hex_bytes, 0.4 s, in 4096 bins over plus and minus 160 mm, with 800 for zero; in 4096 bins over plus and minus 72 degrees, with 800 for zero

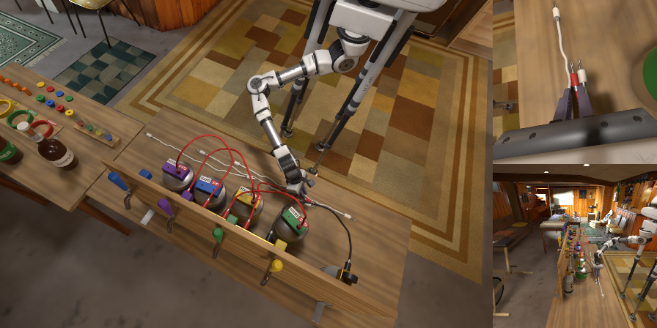R 317 1039 403, 49 84 -25, -45 -1 -89, 13. Base. Camera 1085, 5 88 47, 100 -5 0

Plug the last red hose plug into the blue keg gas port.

7497FA900800813804E1D800800800
